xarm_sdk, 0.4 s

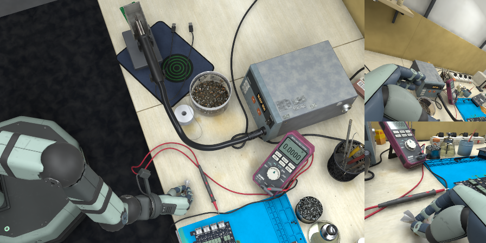R 559 -407 13, 50 51 -70, 71 -70 0, 0, tips 13 32 104, 14 44 105, 6 36 59, -8 34 53. L 543 105 382, -7 -97 -23, -99 4 14, 81, tips 13 10 103, 18 -89 104, 3 -89 105, -11 -90 102. Camera 461 -758 1355, 11 37 -92, 94 -33 -3
right.set_servo_cartesian([559.4, -407.2, 12.6, -180.0, -45.3, 45.6])
right.set_gripper_position(0)
right.move_thumb(13.2, 31.6, 103.8)
right.move_index(14.1, 43.9, 104.9)
right.move_middle(5.6, 36.4, 59.5)
right.move_ring(-8.2, 33.8, 52.6)
left.set_servo_cartesian([542.8, 104.6, 381.6, 149.3, -74.5, -62.8])
left.set_gripper_position(850)
left.move_thumb(12.6, 10.3, 103.3)
left.move_index(17.8, -89.0, 104.3)
left.move_middle(3.3, -89.5, 105.3)
left.move_ring(-10.6, -90.1, 102.1)

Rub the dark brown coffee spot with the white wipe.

right.set_servo_cartesian([558.1, -415.1, 11.9, -179.9, -45.3, 45.5])
right.set_gripper_position(4)
right.move_thumb(13.2, 33.5, 103.2)
right.move_index(13.9, 42.5, 104.2)
right.move_middle(5.6, 36.4, 60.1)
right.move_ring(-8.3, 33.8, 53.2)
left.set_servo_cartesian([542.8, 104.5, 381.6, 149.1, -74.5, -62.6])
